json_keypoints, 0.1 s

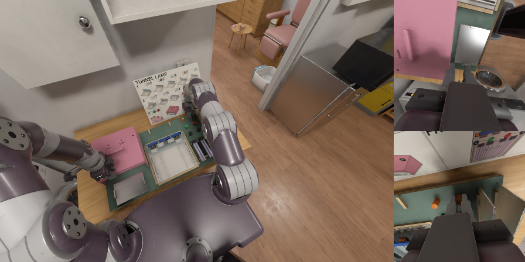R 587 -282 43, -1 1 -100, -1 -100 -1, 14. L 350 213 179, 0 1 -100, -100 1 0, 23. Base. Camera 6 -32 829, 48 -25 -84, -45 -89 0
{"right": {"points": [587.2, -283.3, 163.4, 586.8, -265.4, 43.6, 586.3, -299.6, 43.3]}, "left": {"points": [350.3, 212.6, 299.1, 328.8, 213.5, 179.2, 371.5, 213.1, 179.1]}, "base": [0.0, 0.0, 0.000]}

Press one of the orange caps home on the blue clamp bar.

{"right": {"points": [577.3, -270.8, 182.1, 576.9, -259.7, 62.2, 576.6, -280.2, 62.0]}, "left": {"points": [350.3, 212.8, 299.1, 328.8, 213.7, 179.2, 371.5, 213.2, 179.1]}, "base": [-0.1, 0.1, 0.000]}
